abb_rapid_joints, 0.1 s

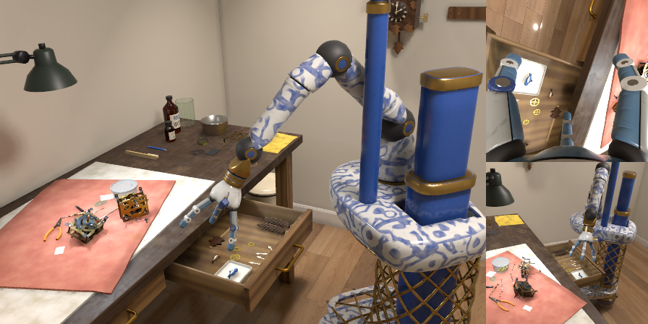R joints -104 40 -10 99 18 11 44, -7 610 179, -3 52 -86, 79 54 30, 142, tips 0 -82 147, 71 41 147, -71 41 146. Torso joints 485. Camera -1146 791 904, 88 -22 -42, -27 -96 -6
MoveAbsJ [-104.3,39.8,-9.7,98.9,17.9,11.1,43.6], vmax, fine, tool0;
g_MoveTo 142.1;
Set_thumb [0.0,-81.9,146.9];
Set_index [71.1,41.1,146.5];
Set_middle [-70.6,40.5,146.3];
Set_torso [485.0];

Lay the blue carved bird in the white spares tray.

Stop;
